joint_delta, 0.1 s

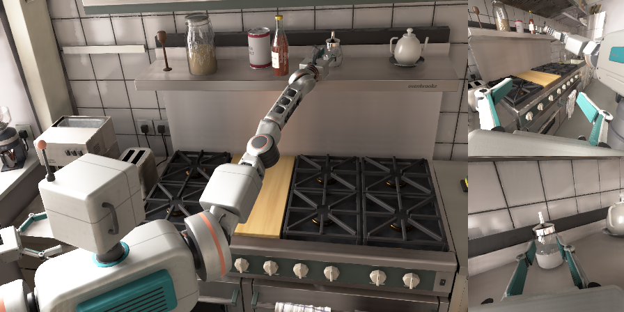R joints 123 48 58 10 107 20 -24, 526 -1069 594, 52 -85 9, -85 -52 0, 50. L joints 29 46 -11 126 -77 71 -75, 418 122 286, 1 -100 -7, -96 1 -27, 144. Torso joints 354. Camera -968 56 1252, 78 -34 -52, -45 -89 -9

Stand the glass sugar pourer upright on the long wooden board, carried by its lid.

R497497502508520496483491 L500500499500500500500500
